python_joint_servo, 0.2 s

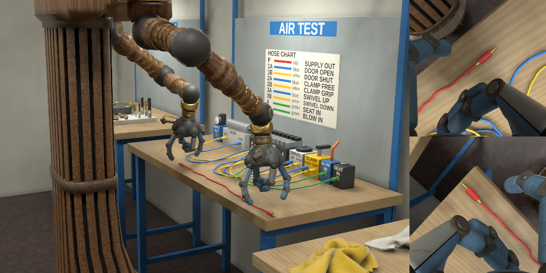R joints 101 89 -129 122 56 -64 -57, 351 -607 57, 0 -18 -98, 0 98 -18, 0, tips 0 35 115, 65 0 179, 0 -7 139, -65 0 179. L joints 35 62 -118 129 54 -97 20, 362 72 58, -2 17 -98, -15 97 18, 0, tips 0 -35 114, 64 0 179, 0 8 138, -65 0 179. Torso joints 465. Base. Camera -643 -2087 628, 45 87 -20, 89 -46 0
right.servo_j([1.760, 1.548, -2.247, 2.126, 0.974, -1.115, -0.988])
right.gripper.move(0.000)
right.move_thumb(0.000, 0.035, 0.115)
right.move_index(0.065, 0.000, 0.179)
right.move_middle(0.000, -0.007, 0.139)
right.move_ring(-0.065, 0.000, 0.179)
left.servo_j([0.615, 1.089, -2.067, 2.252, 0.951, -1.700, 0.358])
left.gripper.move(0.000)
left.move_thumb(0.000, -0.035, 0.114)
left.move_index(0.064, 0.000, 0.179)
left.move_middle(0.000, 0.008, 0.138)
left.move_ring(-0.065, 0.000, 0.179)
torso.move(0.465)
base.move(0.000, 0.000, 0.000)

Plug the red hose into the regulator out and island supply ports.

right.move_thumb(0.000, 0.034, 0.118)
right.move_middle(0.000, -0.008, 0.137)
left.servo_j([0.615, 1.089, -2.069, 2.253, 0.949, -1.699, 0.358])
left.move_thumb(0.000, -0.034, 0.116)
left.move_index(0.065, 0.000, 0.179)
left.move_middle(0.000, 0.009, 0.136)
